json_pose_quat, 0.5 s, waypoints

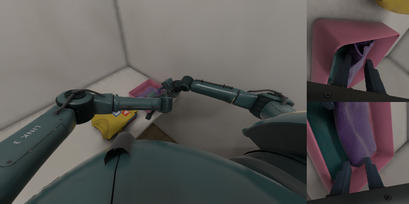R 568 -187 860, 59 40 -70, 58 40 71, 26. L 506 -97 863, 74 17 -66, 51 50 70, 26. Base. Head -14 50. Camera 104 -19 1335, 62 -16 -77, -24 -97 0
{"right": {"position": [0.568, -0.187, 0.860], "rotation": [0.180, 0.430, 0.817, 0.340], "gripper": 0.026}, "left": {"position": [0.506, -0.097, 0.863], "rotation": [0.315, 0.423, 0.806, 0.269], "gripper": 0.026}, "base": [0.000, 0.000, 0.000], "head": [-0.245, 0.873]}

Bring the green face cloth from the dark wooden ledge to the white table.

{"right": {"position": [0.551, -0.196, 0.888], "rotation": [0.168, 0.437, 0.823, 0.322]}, "left": {"position": [0.485, -0.103, 0.889], "rotation": [0.305, 0.426, 0.813, 0.254], "gripper": 0.027}}
